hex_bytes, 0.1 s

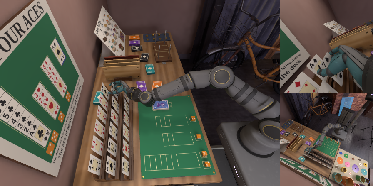R -180 572 509, -97 22 -5, -5 0 100, 28, tips 12 12 105, 12 68 106, 5 36 57. Base. Camera 1524, -3 77 64, 100 4 0

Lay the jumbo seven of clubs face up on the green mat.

91A7DB7A67FD778800D68800800800800800800800800800800800800
